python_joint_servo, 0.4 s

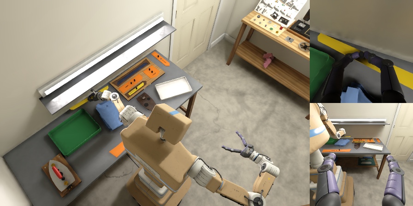R joints 36 72 -29 94 -58 59 132, 368 -282 332, 9 98 -17, 99 -10 -4, 126, tips 0 -74 146, 0 74 147. L joints 10 17 71 82 43 -42 79, 52 827 86, -24 77 -58, 95 31 1, 7, tips 0 13 145, 0 -11 146. Torso joints 539. Base. Camera -353 -266 1684, 39 34 -86, 66 -76 0
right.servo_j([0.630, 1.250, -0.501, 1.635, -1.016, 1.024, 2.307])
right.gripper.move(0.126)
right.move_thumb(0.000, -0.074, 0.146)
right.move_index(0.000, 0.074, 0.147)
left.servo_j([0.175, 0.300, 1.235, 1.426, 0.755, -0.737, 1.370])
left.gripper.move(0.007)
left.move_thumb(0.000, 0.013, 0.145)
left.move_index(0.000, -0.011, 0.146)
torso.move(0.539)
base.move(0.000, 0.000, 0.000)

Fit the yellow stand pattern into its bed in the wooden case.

left.servo_j([0.057, 0.051, 1.300, 1.818, 0.379, -0.908, 1.410])
left.gripper.move(0.000)
left.move_thumb(0.000, -0.010, 0.134)
left.move_index(0.000, 0.022, 0.126)
